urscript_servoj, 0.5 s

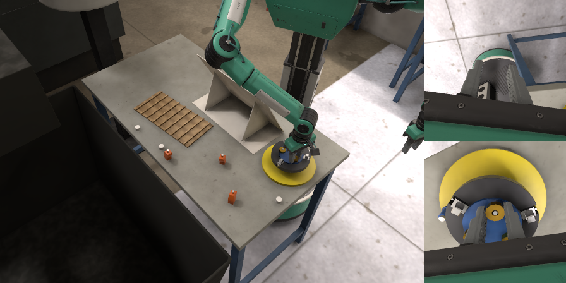R joints 73 -6 -118 78 -103 62 -144, 458 136 953, -1 0 -100, 82 -57 0, 25. L joints -4 99 -52 121 61 -39 -90, 270 517 1006, 0 0 -100, 75 -66 0, 35. Torso joints 908. Base. Camera 1337 211 2023, -58 -29 -76, -44 90 -1
servoj([1.2670, -0.1048, -2.0547, 1.3588, -1.7987, 1.0837, -2.5114]) # right
rq_move(196) # right
servoj([-0.0759, 1.7202, -0.9013, 2.1152, 1.0707, -0.6792, -1.5668]) # left
rq_move(173) # left
set_torso([0.908])
set_base([0.000, 0.000, 0.0000])

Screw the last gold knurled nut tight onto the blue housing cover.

servoj([1.2467, -0.0972, -2.0271, 1.3550, -1.8240, 1.1136, -2.1243]) # right
rq_move(255) # right
servoj([-0.0756, 1.7199, -0.9010, 2.1157, 1.0704, -0.6802, -1.5663]) # left
set_base([0.000, 0.000, -0.0004])
